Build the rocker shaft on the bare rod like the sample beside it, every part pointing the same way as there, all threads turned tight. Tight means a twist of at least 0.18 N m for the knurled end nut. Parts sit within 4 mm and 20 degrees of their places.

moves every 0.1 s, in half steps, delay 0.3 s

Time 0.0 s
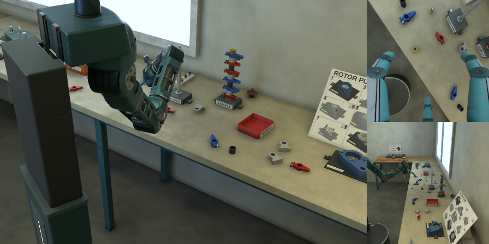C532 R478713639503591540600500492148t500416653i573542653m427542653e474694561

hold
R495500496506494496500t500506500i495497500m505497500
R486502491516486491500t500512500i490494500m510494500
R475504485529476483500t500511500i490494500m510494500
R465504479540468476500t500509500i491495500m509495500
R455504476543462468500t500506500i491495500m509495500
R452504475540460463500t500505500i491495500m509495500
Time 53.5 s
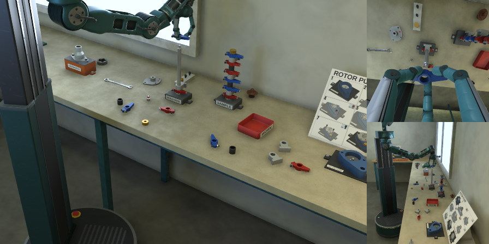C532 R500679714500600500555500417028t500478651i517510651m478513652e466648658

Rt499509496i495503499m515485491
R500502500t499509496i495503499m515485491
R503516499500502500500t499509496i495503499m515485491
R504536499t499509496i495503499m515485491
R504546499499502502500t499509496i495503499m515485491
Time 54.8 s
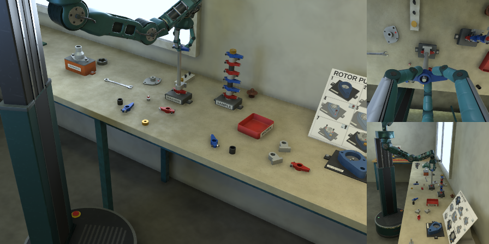C532 R501693715499600501553501415028t500478651i517510651m478513652e465654656

R500510506513500481500t500499500i501500500m500500501
R497502503519500475500t500498500m500500499
R495496502523500470500t500499500m503499499
R494494500524500468500t500499500m503498499
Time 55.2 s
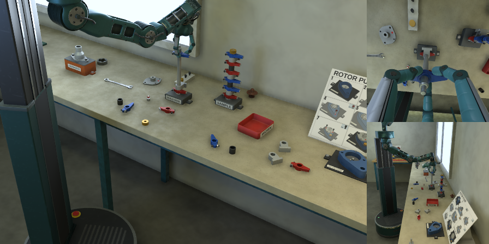C532 R501700715501600502553501415028t500479651i517510651m477513653e463657656

R492494497524500468500t500498500i502501500m502499499
R492496497523500470500m503498498
R492498497521500469500
R492510497521500471500m504498498
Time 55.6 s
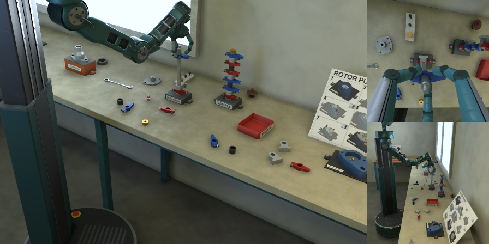C532 R501700715521596516554502416033t500477651i517510651m473515654e455672650

R492528497519500475500
R496550499512502483500m505497499
R499566502
R501576504
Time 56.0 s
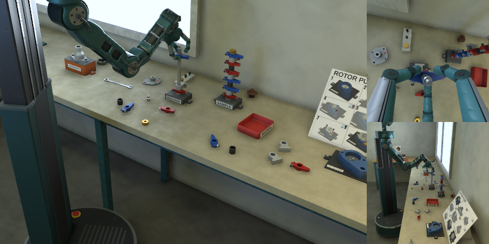C532 R500700715541586531555504416035t500475651i519511651m473515653e446684642

R501578504
R499578504m505497499
R499576504
R499570502
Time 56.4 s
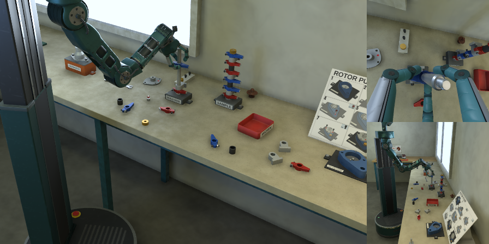C532 R500712714548581534554504416034t500475651i519511651m474515653e439691636

R501558504m505497499
R501544504
R501530504m505497499
R501514504
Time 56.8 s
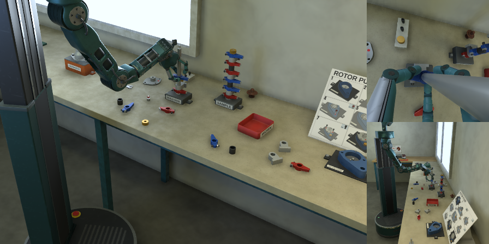C532 R500728714548581534554504416034t500475651i519511651m475514652e436693634

Rm505497499
hold
hold
R500500500t500494500i507504500m498501500
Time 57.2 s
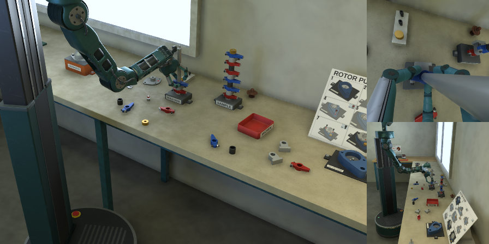C532 R500734714548581534554504416033t500475651i519511651m476514652e436693633

R499498496t500492501i509505501m496502500
R499498496t500493501i509505501m494503500
hold
Rt500498500i503502501
hold
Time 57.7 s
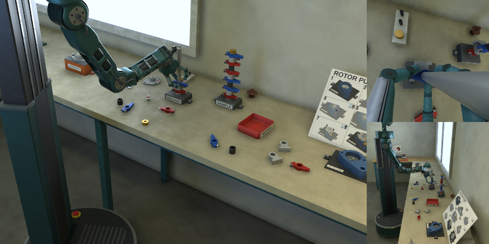C532 R500734714548581534554504416040t500470652i524514651m475514652e436694632

hold
hold
R491490490
R479478476
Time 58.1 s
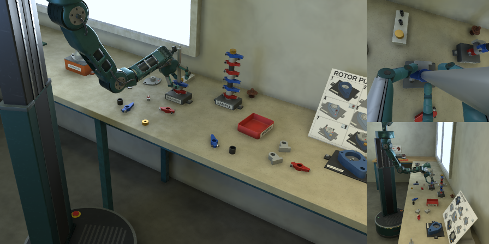C532 R500734713548581535554504416051t500467652i529517652m471517652e435694632

R461470459
R451464445500498500500t500502500i498499500m501499500
R455464434496490499500t500504500i496498500m503498500
R470468428492480497500t500504500i496498500
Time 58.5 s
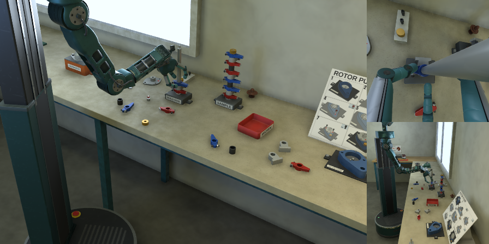C532 R497731710548581535554504416051t500466652i529517652m471517652e433695630

R503478429488464492500t500504500i496498500m503498500
R532488431484450484500t500501500i499500500m501500500
R548492434480446472500t500503499i495497498m504498499
R547494436476450460500t500501500i499499500m501500500
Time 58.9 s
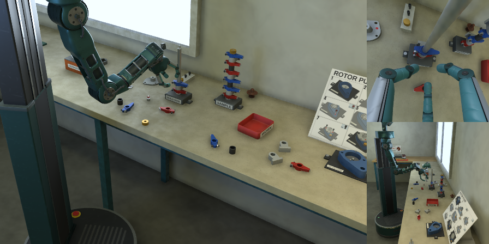C532 R489724696545581537563501422044t500470652i526515652m473515652e427700621

R545494437475456451500t500501500i498499500m502499500
R542494438475460445500t500505499i494496498m506496498
R540498440471462443500t500500501i501500501m500500501
R542500440466464444500t500502500i498499500m502499500
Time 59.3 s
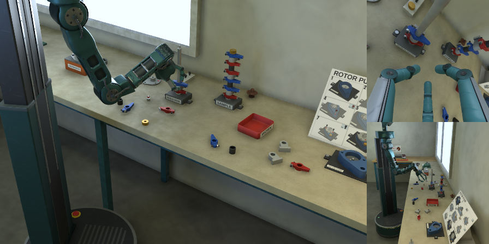C532 R498722682549576543583473452038t500473652i523513652m476514652e432699619

R544504439459466448500t500498501i504502502m498501502
R545506437453468452500
R545508437445468458500i502501500
R547508438440470465500t500499500
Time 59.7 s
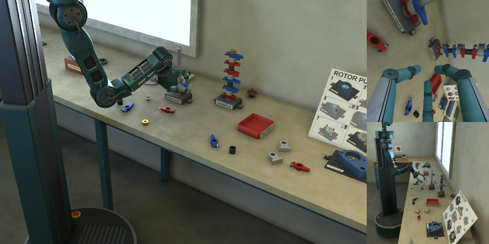C532 R507721669565562543573434484034t500474652i521512652m478513652e429700615

R547508438436470470500
R547510438435470473500
R548508440436470484500
R548508440434468496500
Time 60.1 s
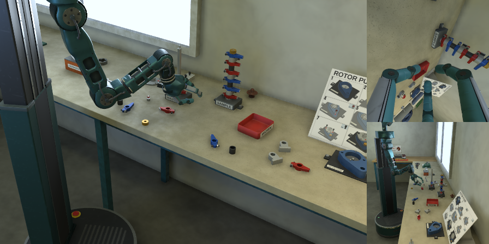C532 R517723656573558536549418530037t500473652i523513652m477513653e428701614

R547506442434466507500
R544508445438464515500
R545510443442462516500
R545514443444458515500
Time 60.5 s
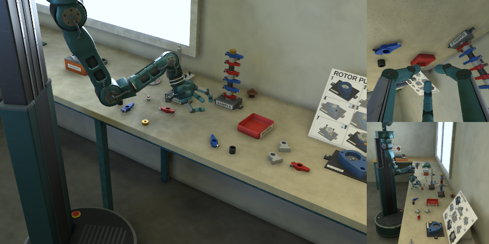C532 R527725642571566525530440574038t500473652i523513652m477513653e433699615

R544520439447454507500
R547524436449450500500
R546528433452448498500
R547528436455446501500
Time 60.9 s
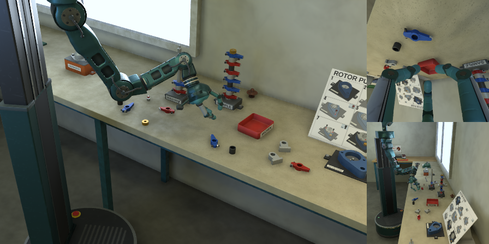C532 R536728630558581512508479597038t500473652i523513652m477513653e444695618

R546526440462446512500
R545524443468448525500
R540526450478454533500
R533532459484462535500
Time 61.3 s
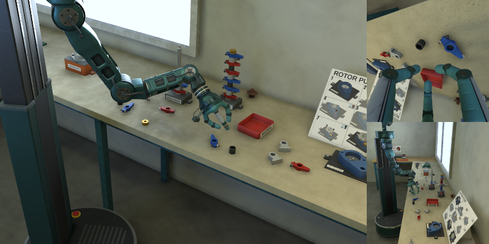C532 R546734616553585506470512595038t500473652i523513652m477513653e446694614

R519538475492476525500
R508540490496488511500
R499528497
hold
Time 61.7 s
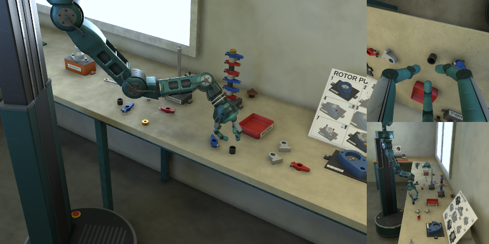C532 R554740606530595505439515578038t500473652i523513652m477513653e458687610

hold
R499500502500500500500
R502504501
R502514501
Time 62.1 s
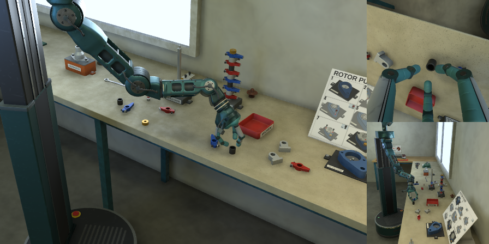C532 R554745605527596505437514576038t500473652i523513652m477513653e462684609

R500526500
R498532499
R498530499t500502500i498499500m502499499
R500528500t500503499i497498499m505497498
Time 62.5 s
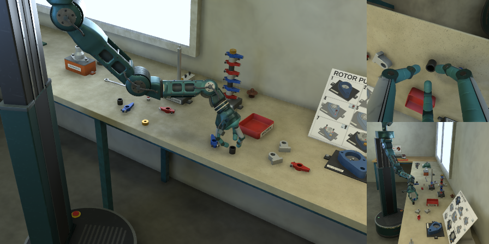C532 R554747605527596505436514576038t500473652i523513652m477513653e462684609

R500524500t500502500i499499500m502499500
R500514500t500503499i497498499m504498499
Rt500506498i492496497m508496497
R500500500t500500501i500500501m499501501
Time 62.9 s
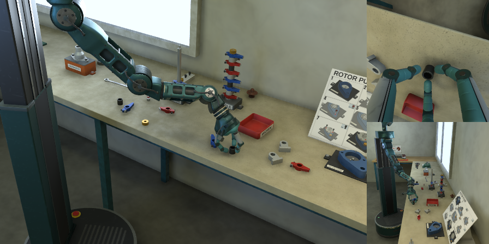C532 R554754605527596505436514576033t500475652i521512652m479512652e463683609

Rt500500501i501500501m500500501
Ri500500501m500500501
Rt500506498i493496497m508495497
Rt500510496i487493494m513492494
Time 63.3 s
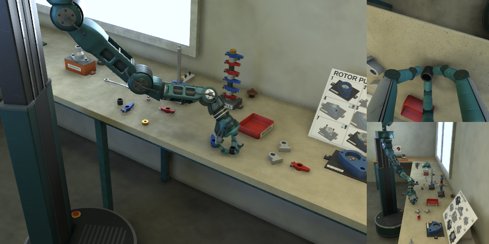C532 R554755605527596505436514576027t500477652i519511651m482510652e464682609

Rt500499501i501501501m499501501
Rt500502499i498499499m503498499
Rt500507497i492496497m508495496
Rt500510495i488493494m512493493
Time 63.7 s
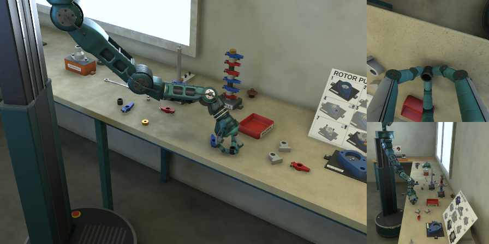C532 R554755605527596505436514576022t500480651i517510651m485509651e464682609

hold
Rt500508497
hold
Rm511494495
